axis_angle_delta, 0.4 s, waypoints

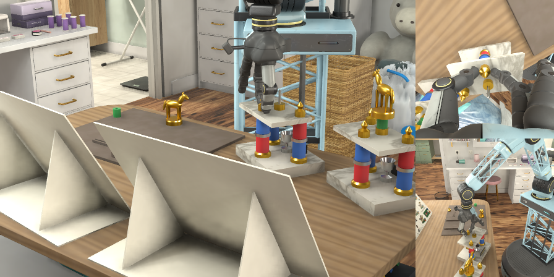R 721 -39 170, 1 0 -100, -97 -26 -1, 23, tips 0 -24 176, 30 113 167, 0 22 178, -30 112 167. Camera 2351 1 659, -94 -10 -34, -10 99 -2

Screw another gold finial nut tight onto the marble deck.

position: 0.0 0.0 0.0; rotation: 0.00 0.00 1.00 36.1; gripper: 2.9; thumb: 0.0 -0.2 0.0; index: 0.0 0.6 -0.5; middle: 0.0 0.2 0.0; ring: 0.0 0.7 -0.5
